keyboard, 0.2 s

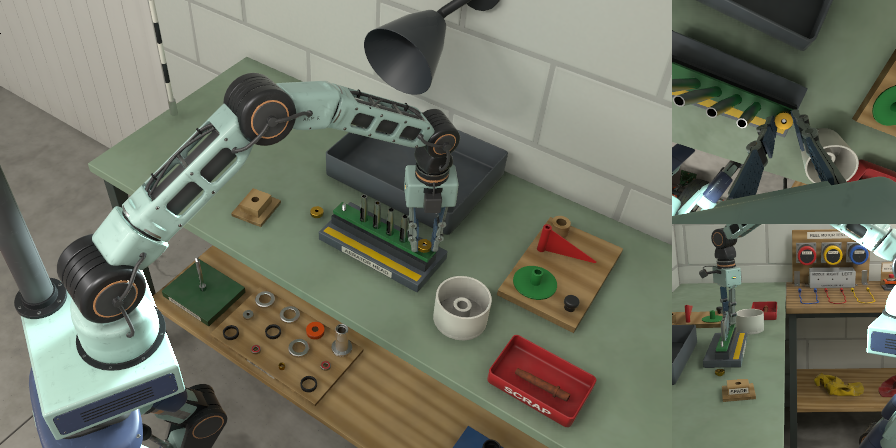R 174 1130 1057, 0 100 0, 100 0 1, 28. Base. Camera 2025, -1 71 70, 100 1 0

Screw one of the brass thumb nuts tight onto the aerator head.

> e26 x5
